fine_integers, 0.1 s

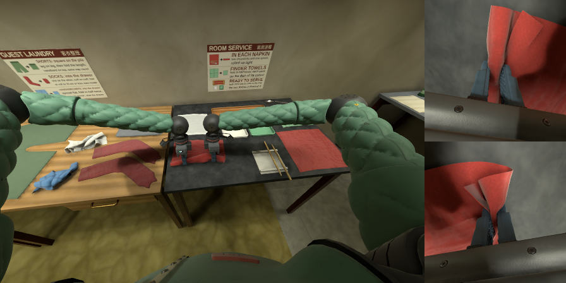R 598 -73 819, -22 0 -98, -97 2 22, 8. L 599 79 819, -22 0 -98, 98 -1 -22, 16. Base. Head -7 46. Camera 144 -10 1431, 68 -8 -72, -12 -99 0
59751,-7300,81883,20849,-21193,-2342,816,59936,7929,81904,-21176,-20892,2347,1582,0,0,0,-1217,7999

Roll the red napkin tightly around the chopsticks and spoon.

59989,-7219,82111,20271,-20595,-3417,726,60052,7825,82036,-20637,-20189,3339,1271,0,2,3,-1229,7996
